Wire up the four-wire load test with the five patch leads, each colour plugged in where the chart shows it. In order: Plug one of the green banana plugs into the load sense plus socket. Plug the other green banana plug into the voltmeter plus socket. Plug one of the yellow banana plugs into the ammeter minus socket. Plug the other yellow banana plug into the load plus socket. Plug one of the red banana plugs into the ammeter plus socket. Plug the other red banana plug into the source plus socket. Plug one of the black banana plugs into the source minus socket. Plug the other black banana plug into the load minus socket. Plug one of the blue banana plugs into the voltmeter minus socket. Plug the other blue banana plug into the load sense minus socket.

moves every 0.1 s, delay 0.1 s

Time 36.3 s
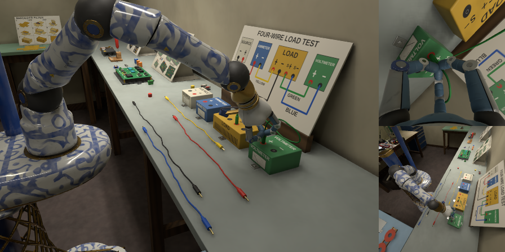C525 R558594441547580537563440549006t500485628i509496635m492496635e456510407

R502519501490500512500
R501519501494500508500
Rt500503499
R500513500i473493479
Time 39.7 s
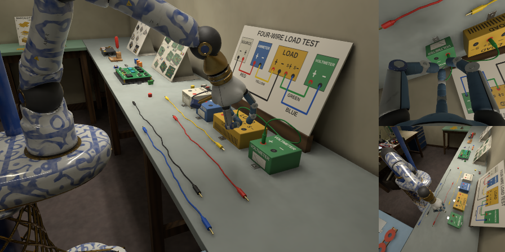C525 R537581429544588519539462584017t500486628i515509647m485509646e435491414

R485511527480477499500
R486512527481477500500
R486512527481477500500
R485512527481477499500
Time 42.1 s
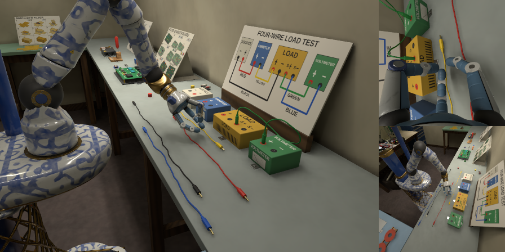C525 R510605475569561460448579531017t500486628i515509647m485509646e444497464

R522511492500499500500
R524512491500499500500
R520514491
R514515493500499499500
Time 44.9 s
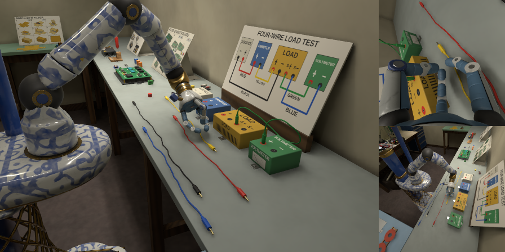C525 R512606475539560430470580552016t500486628i514508646m485509646e454509471

R499498502499505500500
R500499501500503500500
hold
R500500500500501500500
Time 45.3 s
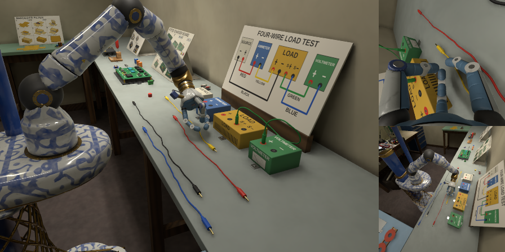C525 R512605476534560427474580554016t500486628i514508646m485509646e455512473

hold
hold
R504502492
R508506483500499500500
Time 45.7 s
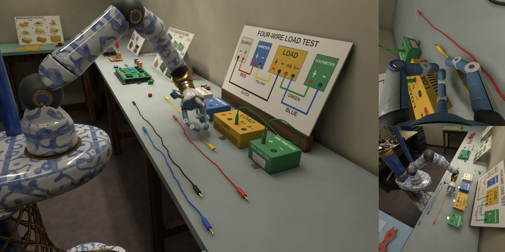C525 R512606475534560427475580554016t500486628i514508646m485509646e455512473

R510509477501499500500
R510511476501499500500e508501487
R509514480
R506517486
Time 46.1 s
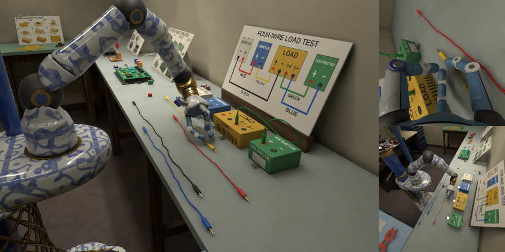C525 R516610466534560428474580554016t500486628i514508646m485509646e458512469

R503516493
R502511497
R501506498
Ri501504502m500504502
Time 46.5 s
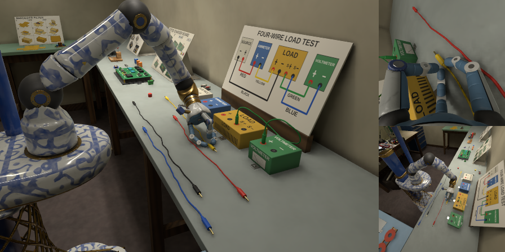C525 R517615463534560428474580554015t500486628i514506646m485506645e461515469

R500503499i502508503m499507503
Ri504511504m500510503
Rt500488507i493501492m508500492
R500505499t500482507i490497487m510497487
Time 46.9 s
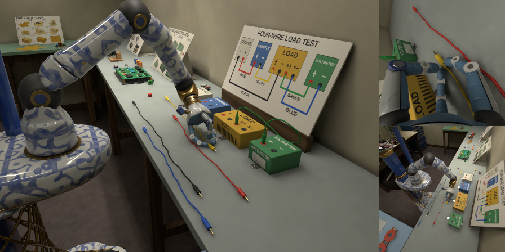C525 R517615463535560428474580554014t500485628i514506646m486506646e461515469

R500506499t500484505
Rt500491501
Rt500496500
R500500500t500499498m505501497
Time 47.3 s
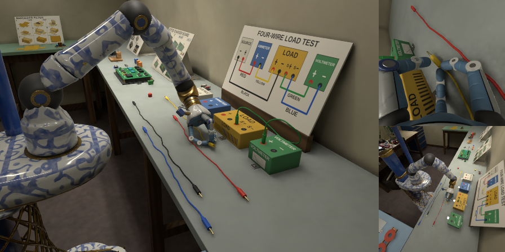C525 R517616463534560428474580554017t500468635i509501635m491501635e461516469

R500498500t500503497
R500495500t500505498
R500492500
R500490501
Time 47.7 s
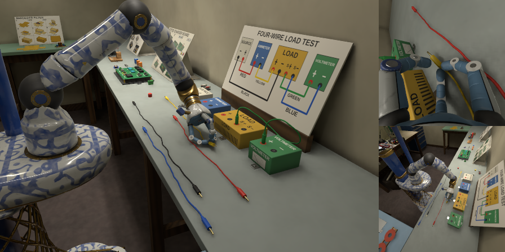C525 R517615463534560428474580554016t500470632i509502635m491502635e461515469

R499489501
R499487502
R498486504
R497487505t500497501i493499495m507499495
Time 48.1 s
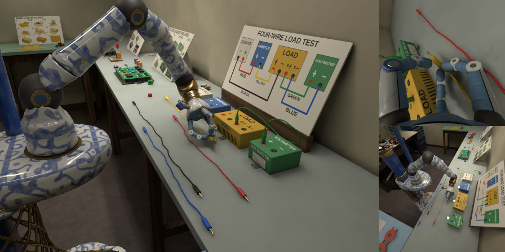C525 R517610464535560428474580554015t500471632i509502635m491502635e459512468

R497486506t500502499i487495490m513495490
R497486505t500508496i481492483m519492483
R498487505t500513494i477490478m523490478
R498488504t500510496i478492480m523492480
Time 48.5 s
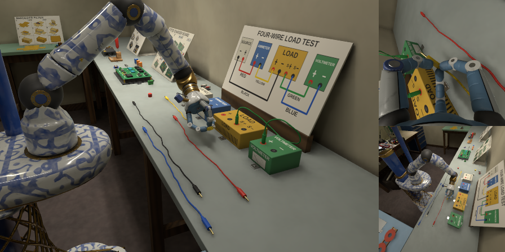C525 R516604466535560428474580554011t500476630i508498633m492498633e456509468

R498489504t500509497i474492480m526492480
R498491504
R499492503t500505499
R499495501t500506498m526494478
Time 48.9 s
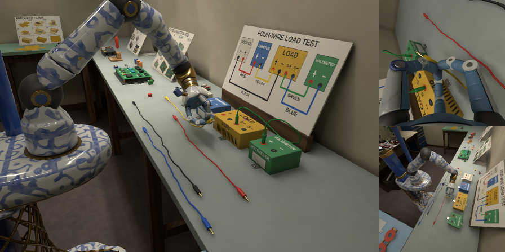C525 R515600468535560428474580554007t500483628i507495634m493495634e454507468

R500498500i474495478
Rt500507497
R500500500
hold
Ri474494477
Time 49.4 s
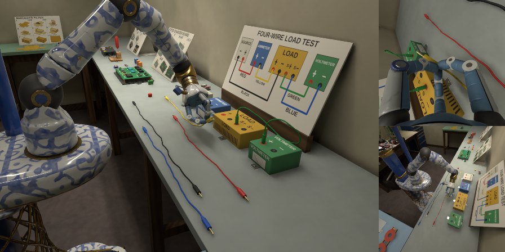C525 R515599468534560428474580554006t500484628i507495635m493495635e454507468

hold
hold
hold
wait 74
R494495499503501495500
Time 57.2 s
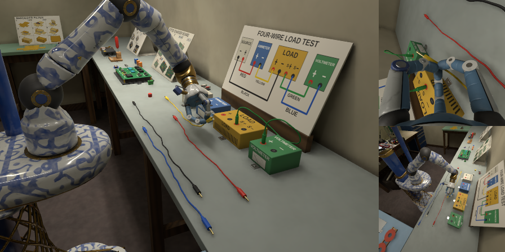C525 R515599468534560428474580554006t500484628i507495635m493495635e454507468

R488490499505503490500
R482485499508506485500
R479482499510508482500
R474478498513509479500
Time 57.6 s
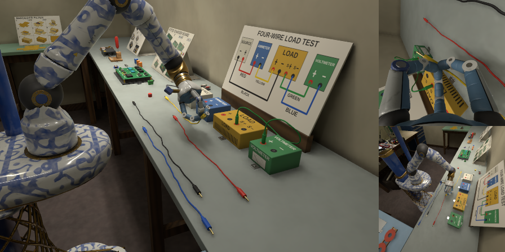C525 R510595468541560431491578563006t500484628i507495635m493495635e448501466

R471476498515509477500
R469475499516510477500
R470476500517510477500
R477479504519510477500
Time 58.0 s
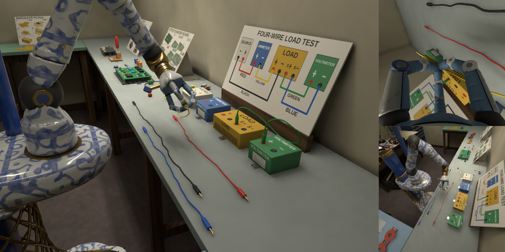C525 R498584468552559439524559577006t500484628i507495635m493495635e433490462

R485482511520510478500
R497488522520510479500
R506493530521509480500
R511495535522509481500
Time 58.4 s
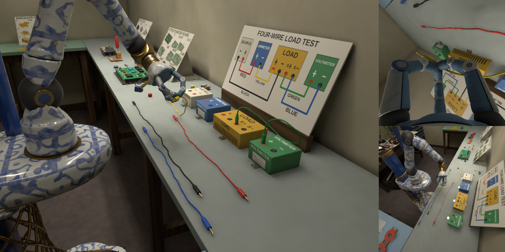C525 R493578474563557448549523584006t500484628i507495635m493495635e422484458

R512495535523508481500e508505508
R512496534524508482500
R512496534524507483500
R511496535525507484500
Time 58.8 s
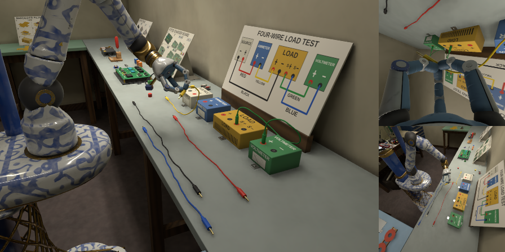C525 R499576489572555459560480578006t500484628i507495635m493495635e424486462

R512496534526507484500
R514497532527506485500
R516498531527505486500
R519501527527505488500
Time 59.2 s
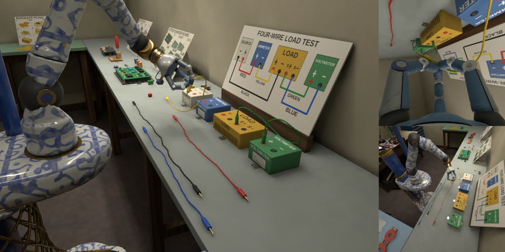C525 R504574504581551471558440556006t500484628i507495635m493495635e426488467

R523504524528505488500
R526506522529505489500
R527507521528504491500
R527511517525503493500
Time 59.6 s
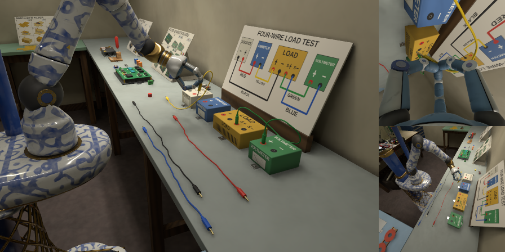C525 R514576515587547484549415520006t500484628i507495635m493495635e431492471

R524516513520502494500
R518518507512500496500
R512516502
R507511499501499500500
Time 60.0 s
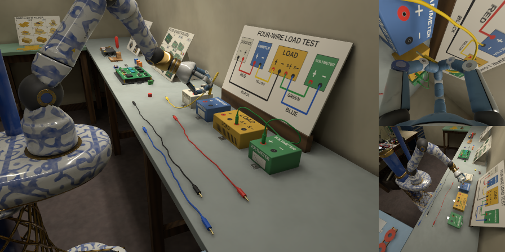C525 R523583521590544493544410498006t500484628i507495635m493495635e438497474

R504506499
R502503499
hold
hold
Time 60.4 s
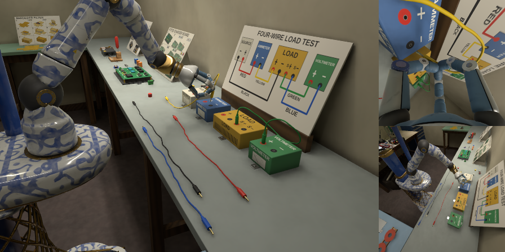C525 R525585520590544494544410498006t500484628i507495635m493495635e440499475

hold
hold
hold
hold
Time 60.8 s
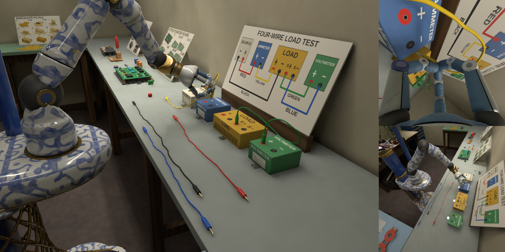C525 R525585520590544494544410498006t500484628i507495635m493495635e440499475

hold
R500505501501501499500
R501510502501501498500
R501510501501500498500
R500507500
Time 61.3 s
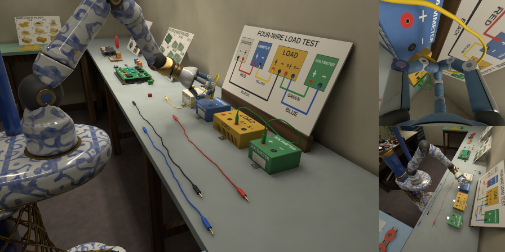C525 R525587521590543493542410497006t500484628i507495635m493495635e441501477

R500505499
R500504500
R498504500500500501500
R496504500500500502500
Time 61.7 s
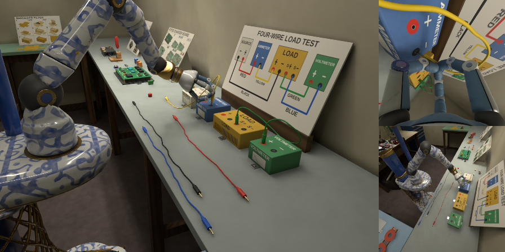C525 R525590521591542494542409496006t500484628i507495635m493495635e442502478

R495505500500500502500
R495505500500500503500
R496505500
R498503500t500506496
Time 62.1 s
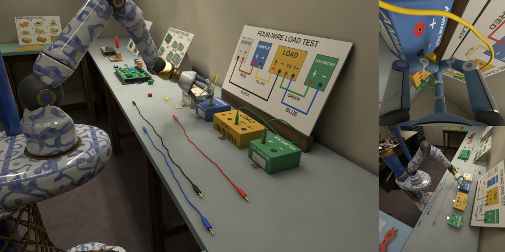C525 R524591521590544494543410496005t500485628i507496635m493496635e442502478

hold
hold
hold
hold
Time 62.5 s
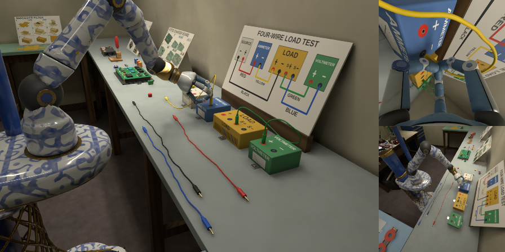C525 R523592521589545494545411496005t500485628i507496635m492496635e442502478

hold
hold
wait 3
R500502500500500507500
R501505500501500514500
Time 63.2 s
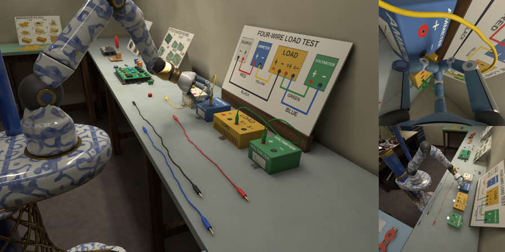C525 R523592521589545494545411496005t500485628i507496635m493496635e442502478

R501506499501500517500
R502509499501500519500
R502512500501500520500
R502513500502500520500
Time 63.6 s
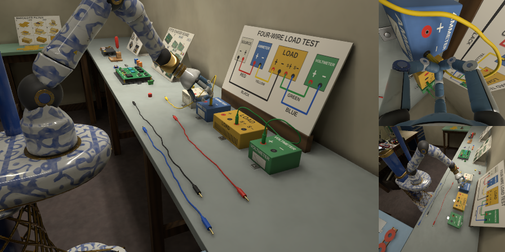C525 R523593521577563494563423495005t500486628i508497635m492497636e443500473

R503514500502500520500e521509484
R503516500501500521500
R503519499501500520500t500505497
R503522499501500518500
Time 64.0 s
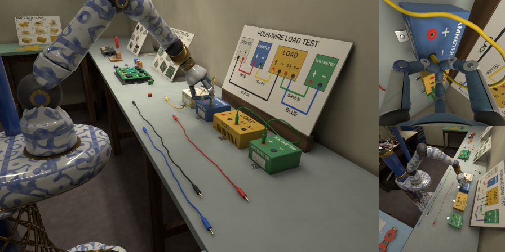C525 R523595521557582496582442493004t500487628i508498635m492498635e449502466

R502522499500500513500i473491478
Rm527491479
R501515500
R501509500
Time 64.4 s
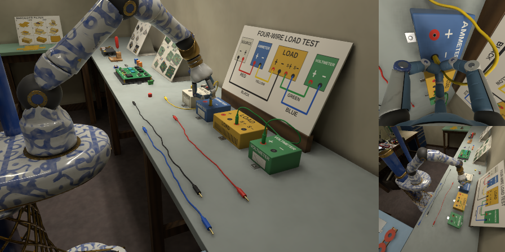C525 R523596521543590497590456493004t500488627i509499633m491499633e454505463

R501504500
R501500500
R500500500m527492478
R500501500500500500500m527492477
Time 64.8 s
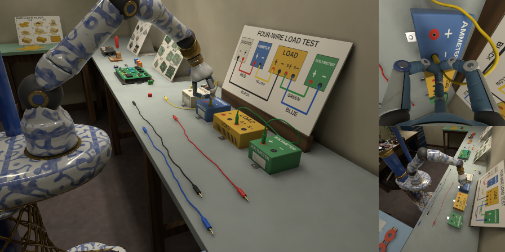C525 R524595521542591497590458493004t500487627i508497635m492497635e454505462

hold
hold
Rt500501500i508506505m493505504
Rt500501500i510508506m490508506
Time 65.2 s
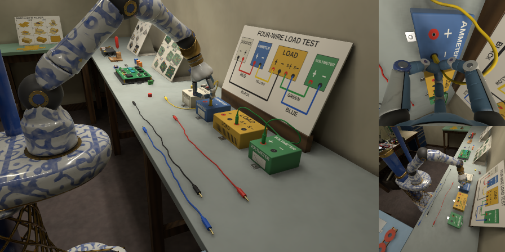C525 R524595521543590497590457493004t500487628i508497635m492497635e454505462

Rt500499500i511509507m489509507
Rt500499500i512509506m489510506
R500500499i506504503m493505503
Ri502501500m498501500
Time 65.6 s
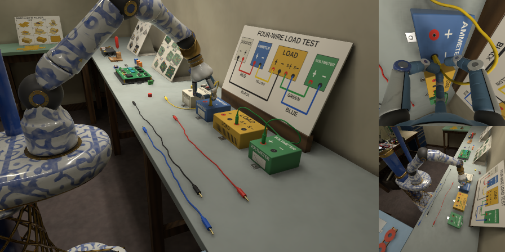C525 R524595521542591497590458493018t500487627i518505642m481505642e454505462

Ri498499500m502499500
Ri496500502m505500502
Ri494501502m507500502
Ri495501502m505501502
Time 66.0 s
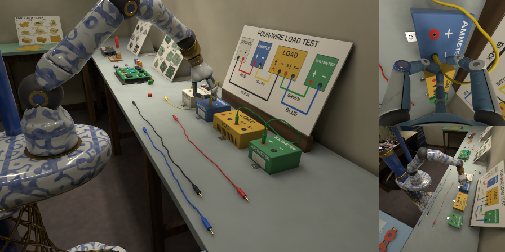C525 R524595521542591497590458493020t500487627i519506643m480507643e454505462

Ri497501502m503501502
hold
R499498500i500501501
R495489500501500499500
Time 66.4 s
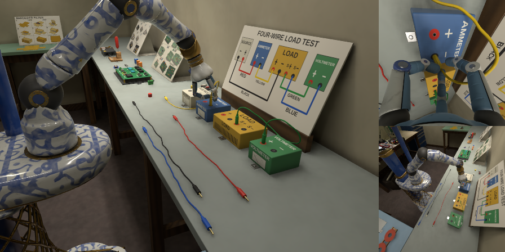C525 R524595521542591497590458493016t500487627i515508646m485508646e454505462

R489479501502502498500
R474475501506505497500
R460476502511508496500
R448480503516512499500
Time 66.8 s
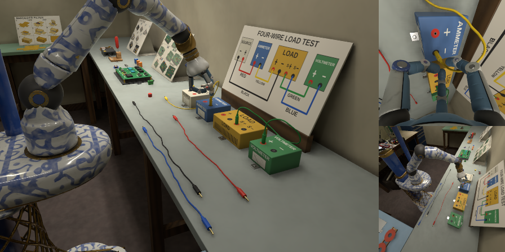C525 R518588522545589499589455488016t500487627i515508646m485508646e448498460

R445485507519515503500e463474484
R457496513521518508500
R472507518522519512500
R482513522521520515500
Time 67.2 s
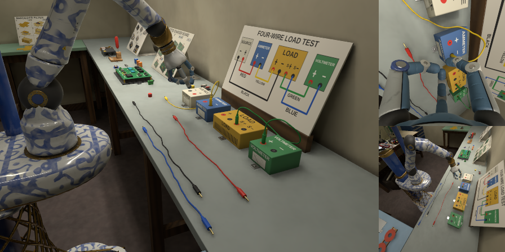C525 R497582525544589514584464459016t500487627i515509646m485508646e433488455

R485514522520520516500
R486515523519520517500
R486515523517520518500
R486515523517520519500
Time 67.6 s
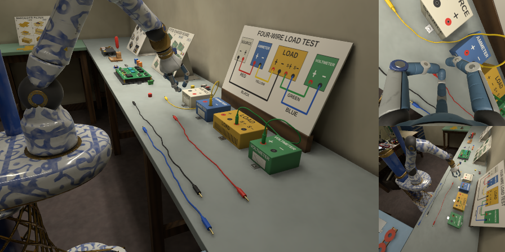C525 R490588535530591529571499430016t500487627i515509646m485508646e436489455

R486515523517519519500
R487514521517518520500
R487515520518516521500
R487517520520513521500
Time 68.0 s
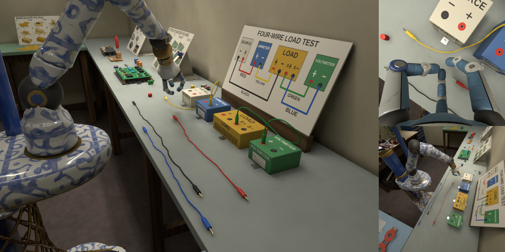C525 R483594545515588545543535417016t500487627i515509646m485508646e443494456

R486519520522510519500
R487518519522506517500
R489516517519503515500
R492512513515502511500
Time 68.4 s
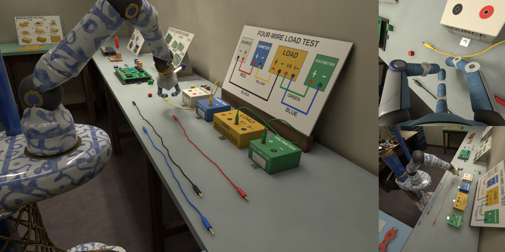C525 R477601554500574568516567427016t500487627i515509646m485508646e460507448

R494508509510501507500
R496505505506500504500
R498503502504500502500
hold
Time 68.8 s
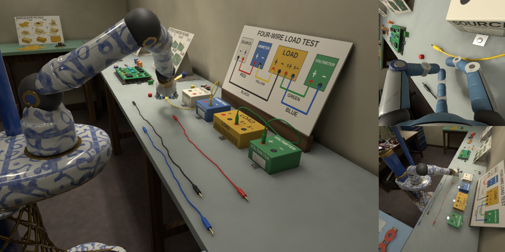C525 R474605559494562578505579438016t500487627i515509646m485508646e471521442

R499500500
hold
R500500500500500501500
hold
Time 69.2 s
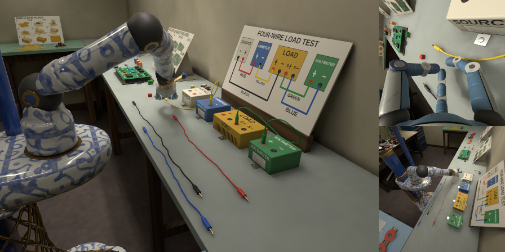C525 R474605559494560579505580440016t500487627i515509646m485508646e472522441

R500500500
R500500502
R500502510500499499500
R499505520
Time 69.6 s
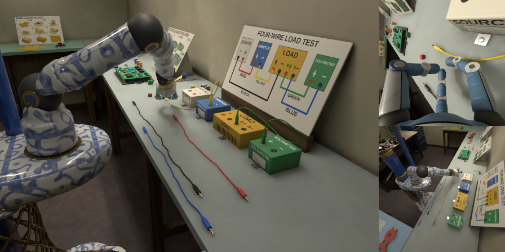C525 R474605559493560579504580440016t500487627i515509646m485508646e472523441

R499507529
R499509531500499500500
R499513526
R499516519
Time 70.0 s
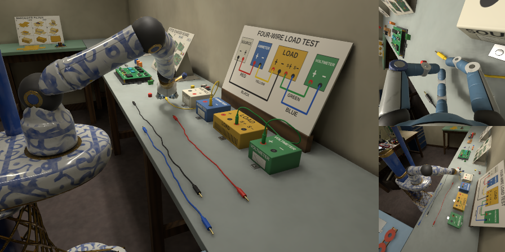C525 R474608570492560579506580440016t500487627i515509646m485508646e473526452

R499515511
R499512504
R500507501
Ri500502501m500502501
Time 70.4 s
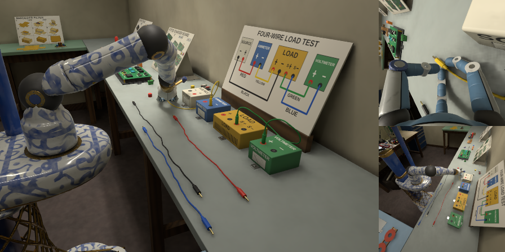C525 R473614576492560579506580440015t500487627i515507646m485507646e474532458

Ri500506502m499506502
Ri500509503m499509503
Ri501512503m499512503
Ri502514503m498514503
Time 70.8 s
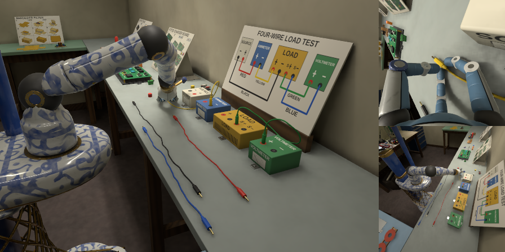C525 R473614576492560579506580440014t500487627i514506646m485506646e474532458

R500504500500500500500i502515503m498515502
Rt500487507i492499491m508499491
R500507500t500479508i489494486m511494486
R500507500i490494487
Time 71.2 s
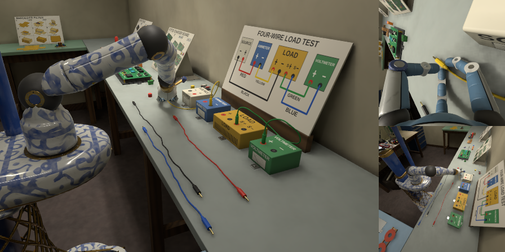C525 R473614576492560580506580440015t500484629i513508646m486508645e474532458

Rt500489503m506497493
Rt500496501
R500499500t500500498
R500497500t500504497
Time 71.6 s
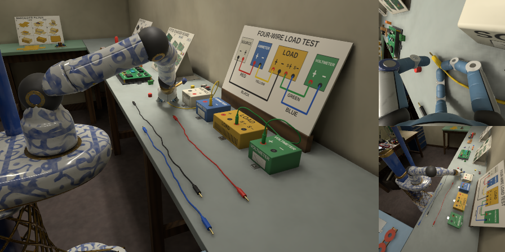C525 R473616576492560579506580440019t500466636i509502636m491502636e474533458

R500494500t500505497
R500491500t500504499
R500490500t500503499
R500489499
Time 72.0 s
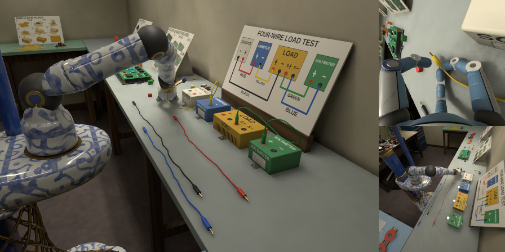C525 R473613576492560579506580440016t500470633i509502636m491502636e473531458

R501488497
R501487495
R501486494t500497501i493499495m508499495
R501486494t500502500i487495490m514495490
